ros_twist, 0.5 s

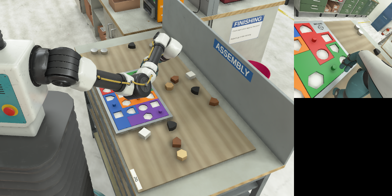R 497 -421 82, -6 8 -99, 60 80 3, 48, tips 15 15 124, 23 78 125, 6 79 126, -10 41 64, -22 40 56. Base. Camera -691 -485 1021, 73 5 -68, 6 -100 0

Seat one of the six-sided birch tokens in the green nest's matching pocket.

twist: {linear: {x: -0.025, y: -0.137, z: -0.004}, angular: {x: -0.13, y: -0.01, z: -1.27}}
gripper: {position: 0.049}
thumb: {thumb_x: 0.000, thumb_y: 0.000, thumb_z: 0.000}
index: {index_x: 0.000, index_y: 0.000, index_z: 0.000}
middle: {middle_x: 0.000, middle_y: 0.000, middle_z: 0.000}
ring: {ring_x: 0.000, ring_y: -0.002, ring_z: 0.003}
little: {little_x: 0.002, little_y: -0.002, little_z: 0.006}
cmd_vel: {linear: {x: 0.000, y: 0.000}, angular: {z: 0.000}}
